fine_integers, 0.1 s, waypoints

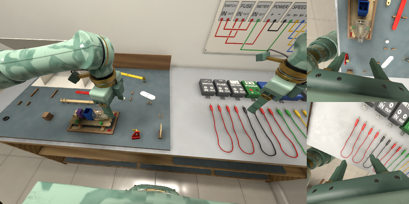R 423 -333 191, 0 -1 -100, 68 -73 0, 69. L 390 169 164, 0 0 -100, 99 -15 0, 75. Base. Camera 143 7 514, 62 6 -78, 9 -100 0
42298,-33307,19093,29193,11435,-82,6949,38951,16877,16389,-23761,-20526,-76,7451,0,0,0

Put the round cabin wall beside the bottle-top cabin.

42349,-33403,19140,29085,11520,-2,6949,38028,12025,15673,-24156,-20091,-2,7451,-11,8,-4
